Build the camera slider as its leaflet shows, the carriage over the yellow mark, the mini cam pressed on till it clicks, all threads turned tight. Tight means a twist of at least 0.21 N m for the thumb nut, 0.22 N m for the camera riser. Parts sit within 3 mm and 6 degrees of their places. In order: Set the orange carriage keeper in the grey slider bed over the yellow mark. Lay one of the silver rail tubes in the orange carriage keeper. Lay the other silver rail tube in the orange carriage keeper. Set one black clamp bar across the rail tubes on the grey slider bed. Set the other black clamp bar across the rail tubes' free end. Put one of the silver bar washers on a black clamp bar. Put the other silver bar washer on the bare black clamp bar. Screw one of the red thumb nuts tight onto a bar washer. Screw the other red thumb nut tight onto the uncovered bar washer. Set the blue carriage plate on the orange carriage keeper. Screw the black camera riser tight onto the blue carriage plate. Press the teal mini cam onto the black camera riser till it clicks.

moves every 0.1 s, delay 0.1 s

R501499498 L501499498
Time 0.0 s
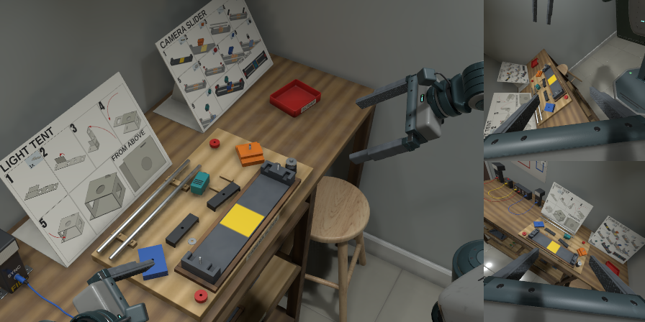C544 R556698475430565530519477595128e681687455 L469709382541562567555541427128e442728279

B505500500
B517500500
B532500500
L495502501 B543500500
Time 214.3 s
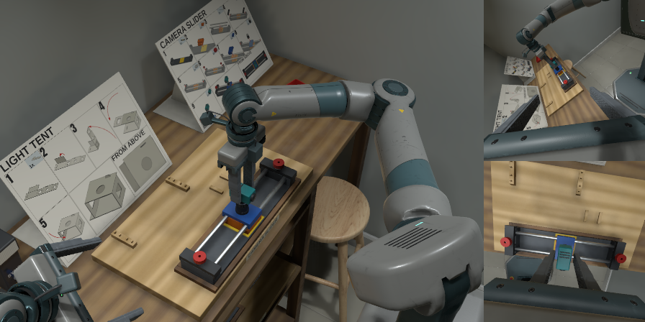C544 R499761489501600499554501584046e580708507 L445709394541562566555541427128e418728290

R500478498501500500540
R500465499501500500540
R500458499500500500529e491486501
R501453499e490484500 Le500500500
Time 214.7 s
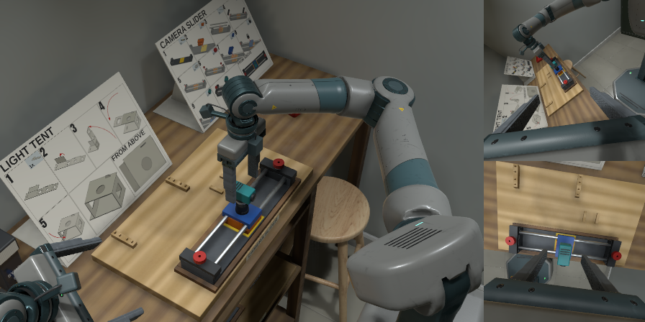C544 R499754489501600499554500584090e580706507 L445709394541562566555541427128e418728290

R500452499500500500500e488482500
R500451498e488482500
R500452499e488476499
R501459499e493476499
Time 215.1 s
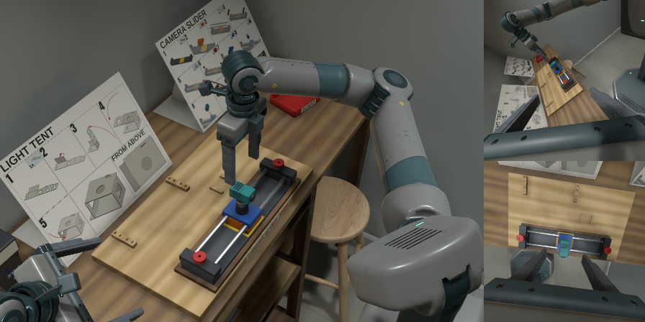C544 R498739490500600499554501584090e577701507 L445709394541562566555541427128e418728290

R501468499e494476498
R501480498
hold
hold
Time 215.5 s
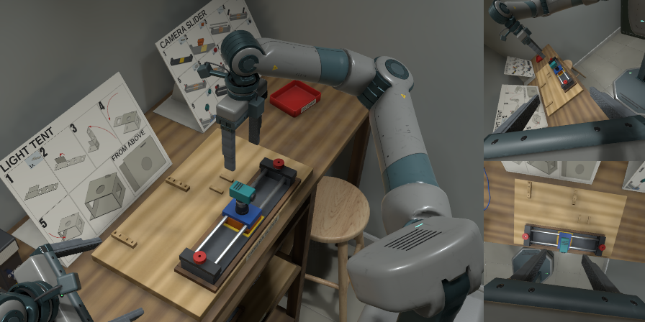C544 R498729490500600499554500584090e576693506 L445709394541562566555541427128e418728290

hold
hold
hold
hold
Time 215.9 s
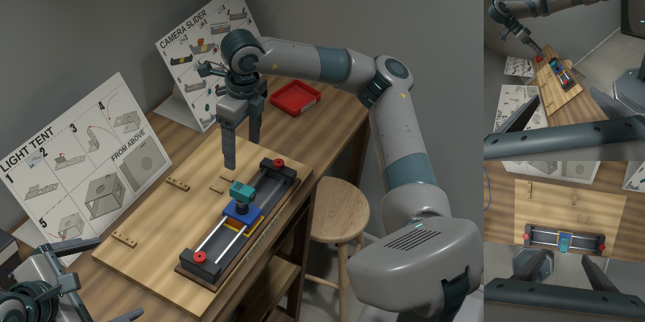C544 R498729490501600499554500584090e575693506 L445709394541562566555541427128e418728290

R500499499
hold
hold
hold
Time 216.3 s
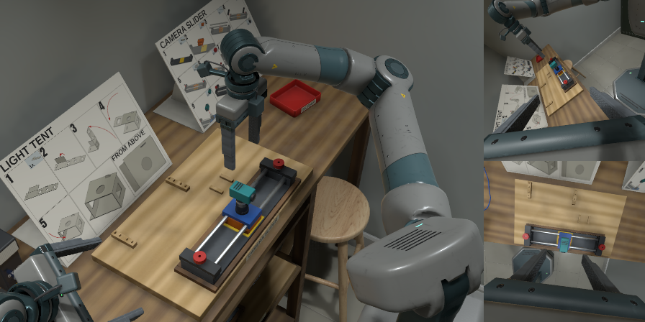C544 R498729490501600499554500584090e575693506 L445709394541562566555541427128e418728290

done
